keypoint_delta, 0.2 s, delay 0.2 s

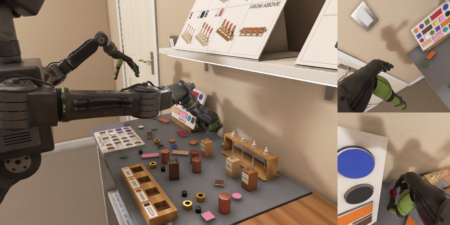R 152 423 1007, 7 98 19, 94 0 -35, 11, tips 18 29 107, 18 64 108, 6 44 64, -10 41 57, -22 41 52. L -229 233 1352, 1 100 0, -91 1 -41, 96, tips 15 12 123, 21 -106 124, 4 -106 125, -13 -107 122, -28 -104 102. Base. Camera 448, -1 31 95, 100 4 0

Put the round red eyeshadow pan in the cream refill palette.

R444481488494500492476500507t500505497i501493497m500501499r500502499l500500500 L500500500 B500500500
